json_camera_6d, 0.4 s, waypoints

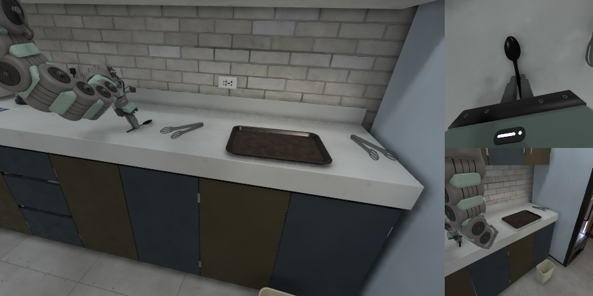R -450 -115 1105, 14 65 75, 90 23 -37, 11. Base. Camera 438, 4 -89 -46
{"arm": {"position": [-0.450, -0.115, 1.105], "rotation": [0.412, -0.726, 0.551, 0.900, 0.229, -0.370], "gripper": 0.011}, "base": [0.000, 0.000, 0.000]}

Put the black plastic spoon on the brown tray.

{"arm": {"position": [-0.450, -0.120, 1.102], "rotation": [0.411, -0.727, 0.550, 0.900, 0.230, -0.369], "gripper": 0.000}, "base": [0.000, 0.000, 0.000]}
